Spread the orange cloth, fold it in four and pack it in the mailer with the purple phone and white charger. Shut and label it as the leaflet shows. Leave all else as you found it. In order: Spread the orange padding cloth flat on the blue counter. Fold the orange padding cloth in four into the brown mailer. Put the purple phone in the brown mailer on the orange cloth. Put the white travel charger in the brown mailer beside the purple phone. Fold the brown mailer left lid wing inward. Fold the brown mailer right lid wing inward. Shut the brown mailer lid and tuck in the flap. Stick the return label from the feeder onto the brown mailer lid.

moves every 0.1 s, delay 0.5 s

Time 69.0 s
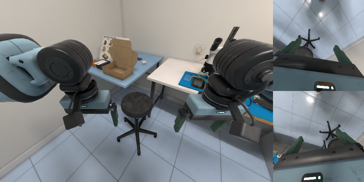C539 R546572288500600501400500500110e619529269 L467574293500600499400500501110e391530280

hold
R500498500e499504502 L500498500
R500493500e498507504 L500493500e501503502
R500486500e497506505 L500486500e502502503
R499480500e496501505 L500480500e503496502
R499478500501500500500e495500504 L500478499e503493502
R500481500e496497503 L500481499e503492500
R500484500e497494501 L500484500501500500500e502490500
R500483500e497492501 L500484500e502489499
R500479500e497488500 L500479500e503485499
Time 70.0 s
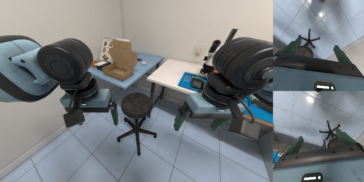C539 R546571289500600501400500500110e619535272 L467573294500600499400500501110e391534282

R500477500e497487500 L500477500e503483499
R500477500e496486500 L500477500e502483498
R500477500e496486500 L500477500e502483498
R499479500e497486499 L500479500e502483498
R500480500e497486498 L500480500e502483497
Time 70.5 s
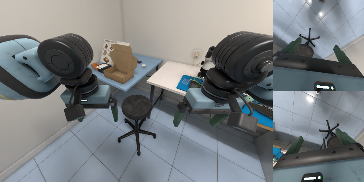C539 R546569292500600501400500500110e617542276 L467572296500600500400500501110e393539284

R500478500e497485498 L500477501e502482497
R500478500e496485498 L500478500e503483497
R500482500e496488497 L500483500e503487497
R499488500e498491495 L500488500e502489495
R500495501499500500500e498497496 L500495500499500500500e502496497
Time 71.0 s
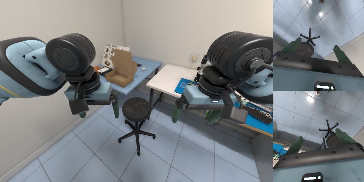C539 R546570295500600501400500500110e615546279 L467572299501600500400501501110e394541287

R500501500 L500501500e503503500
R500502500
hold
hold
hold
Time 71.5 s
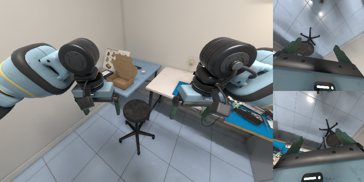C539 R546574301500600501400500500110e613553284 L467576306501600500400501501110e395547291

hold
L501500502500501500500
L502501503501503500500
L504502505502505499500
L507502507503507499500e505507503
L509503510503509498500e508510504
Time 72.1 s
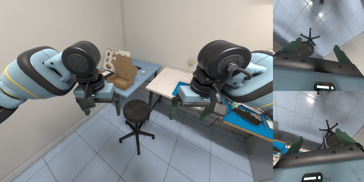C539 R546574301500600500400500500110e612554283 L467577306501600499400501501110e395548291

L510505512504511498500e507511503
L511505514505512498500e508511503
L513506515505514498500e511513504
L514507516506516498500e512515504
L515507517507517499500e513517504
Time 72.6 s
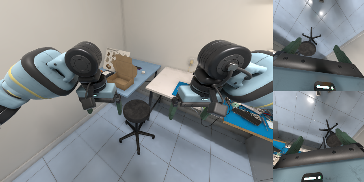C539 R546574301500600500400500500110e612554283 L469577308502600502400502508110e397550291

L516508518507518499500e515518504
L517509519508519499500e515519503
L517510521509519500500e516521501
L516510521509520501500e517522500
L516511520509520501500e518523500
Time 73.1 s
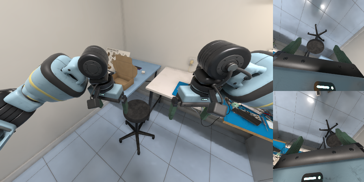C539 R546574301500600500400500500110e612554283 L475581316507599509405504532110e402557293

L516513519509520502500e518525499
L515513520510520503500e519524497
L514514519510520504500e520524495
L512515518509519505500e520525494
L511517517509519506500e521525493
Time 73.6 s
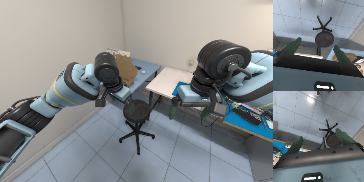C539 R546574302500600501400500500110e612554283 L484586326514597521423497564110e411568295

L509517516508519507500e520524492
L507518514507518508500e520523491
L506519512507517509500e520522489
L504520510506516510500e519521488
L503521508505515510500e518520488
